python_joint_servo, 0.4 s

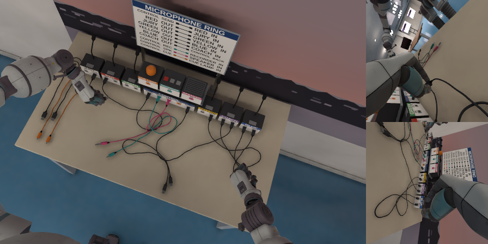R joints 109 94 -121 128 30 -23 -6, 559 -439 215, 62 -35 -71, 49 87 0, 11, tips 22 36 153, 23 80 155, 9 54 93. L joints 86 50 -103 66 -32 73 29, 694 304 69, 27 -45 -85, 72 68 -13, 2, tips 18 -42 153, 24 -72 154, 9 -56 78. Torso joints 545. Base. Camera 218 -181 1477, 34 5 -94, 34 -94 7
right.servo_j([1.907, 1.637, -2.120, 2.229, 0.524, -0.402, -0.109])
right.gripper.move(0.011)
right.move_thumb(0.022, 0.036, 0.153)
right.move_index(0.023, 0.080, 0.155)
right.move_middle(0.009, 0.054, 0.093)
left.servo_j([1.503, 0.865, -1.798, 1.148, -0.566, 1.268, 0.505])
left.gripper.move(0.002)
left.move_thumb(0.018, -0.042, 0.153)
left.move_index(0.024, -0.072, 0.154)
left.move_middle(0.009, -0.056, 0.078)
torso.move(0.545)
base.move(0.000, 0.000, 0.000)

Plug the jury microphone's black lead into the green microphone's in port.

left.servo_j([1.480, 0.922, -1.774, 1.304, -0.530, 0.920, 0.703])
left.gripper.move(0.000)
left.move_thumb(0.023, -0.059, 0.148)
left.move_index(0.027, -0.056, 0.149)
